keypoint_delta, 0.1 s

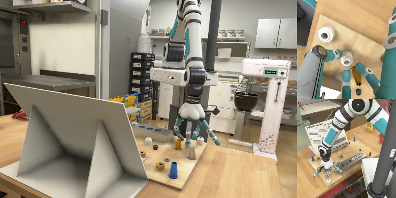R 185 312 807, 0 100 0, -81 0 -58, 39, tips 0 -28 147, 111 -36 130, 16 22 147, -16 22 147, -113 -37 129. Base. Camera 361, 1 19 98, 100 -6 0

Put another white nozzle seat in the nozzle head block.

R499509500496501496505501502t500504500i501500498m498498500r502496500l500500500 B500500500
